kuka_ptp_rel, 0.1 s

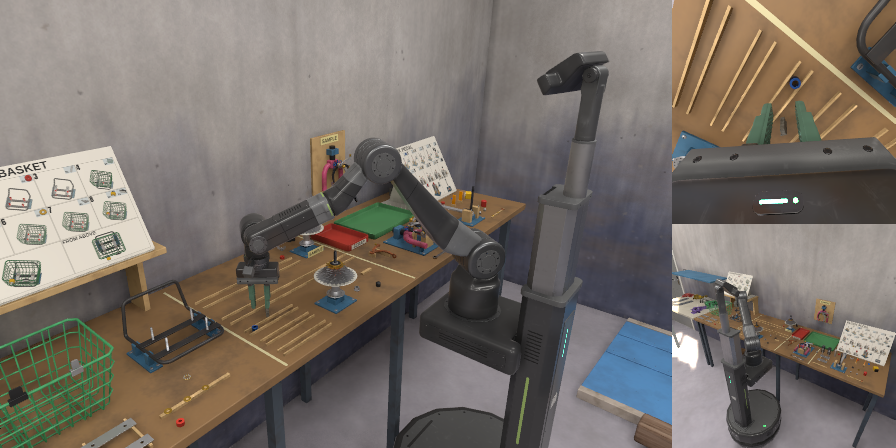R joints -55 53 59 0 68 105, 474 478 80, 0 0 -100, 76 65 0, 27. Torso joints 445. Base. Camera -481 1251 812, 61 -70 -38, -76 -65 -1

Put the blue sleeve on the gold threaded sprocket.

PTP_REL {A1 -0.21, A2 1.31, A3 -0.99, A4 0.06, A5 -0.42, A6 -0.70}
